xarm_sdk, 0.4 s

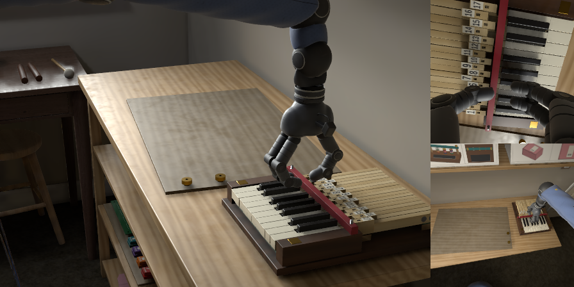R 786 -670 87, -3 0 -100, -100 -6 3, 28, tips 0 -26 158, 15 24 160, -15 26 160. Base. Camera 174 -1884 714, 30 88 -37, 94 -33 -1
arm.set_servo_cartesian([786.0, -669.6, 87.1, 178.4, -0.1, -86.4])
arm.set_gripper_position(158)
arm.move_thumb(0.0, -25.9, 158.1)
arm.move_index(15.2, 24.1, 160.1)
arm.move_middle(-15.2, 25.7, 159.9)
base.move(0.0, 0.0, 0.0)

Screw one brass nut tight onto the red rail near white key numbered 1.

arm.set_servo_cartesian([739.5, -565.3, 85.0, 179.1, -0.1, -56.9])
arm.set_gripper_position(159)
arm.move_thumb(0.0, -26.1, 158.2)
arm.move_index(15.2, 24.3, 160.0)
arm.move_middle(-15.2, 25.3, 160.0)
